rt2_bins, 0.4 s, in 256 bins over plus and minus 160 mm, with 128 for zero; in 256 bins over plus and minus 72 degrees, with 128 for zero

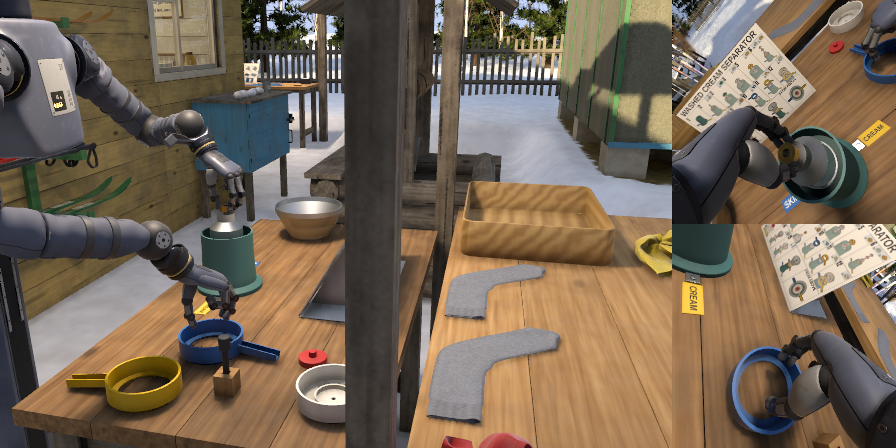R 441 -193 72, 0 1 -100, 82 57 1, 53, tips 15 12 125, 24 81 125, 7 81 125, -10 40 66, -21 39 60. L 434 145 221, 0 0 -100, -89 45 0, 25, tips 16 -27 125, 24 -67 126, 6 -69 125, -10 -40 63, -21 -39 56. Base. Camera 669 -1315 614, 3 96 -29, 100 -3 -1

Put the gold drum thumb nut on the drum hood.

0 128 128 128 128 128 128 113 128 128 128 128 128 128 128 128 128 128 128 128 128 128 128 128 129 128 128 128 56 229 128 125 127 128 129 127 128 130 127 128 128 126 128 128 127 128 128 128
